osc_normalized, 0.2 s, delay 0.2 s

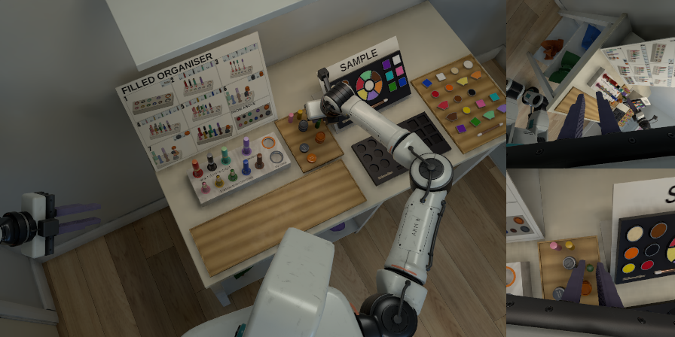R 644 -372 64, 31 -4 -95, -12 -99 0, 22. L 478 291 261, 21 -62 -76, 80 -34 50, 23. Base. Camera 67 22 1284, 36 -11 -92, -31 -95 -1

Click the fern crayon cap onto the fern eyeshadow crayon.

[0.000, -0.001, -0.054, 0.000, 0.000, 0.000, 0.65, 0.000, 0.000, 0.000, 0.000, 0.000, 0.000, 0.65, 0.000, 0.000, 0.000]
